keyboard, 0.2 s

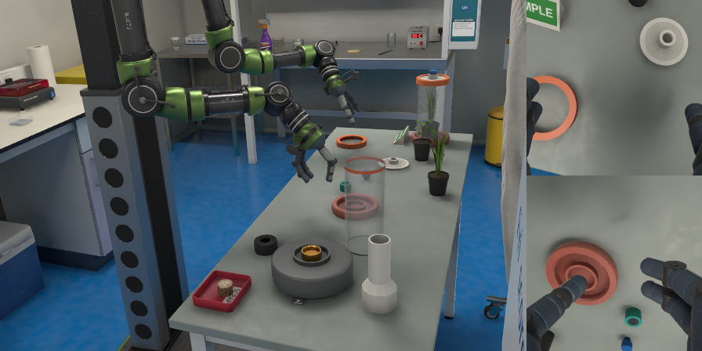R 105 581 1376, 18 98 2, -79 13 60, 48, tips 0 -33 145, 12 32 147, -12 32 146. L 266 550 1811, 46 88 -11, -19 -2 -98, 126, tips 0 75 145, 12 -74 147, -12 -74 147. Camera 695, -3 38 92, 100 7 0

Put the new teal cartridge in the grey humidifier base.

R> d19 f1 w28 k1 q7 j2
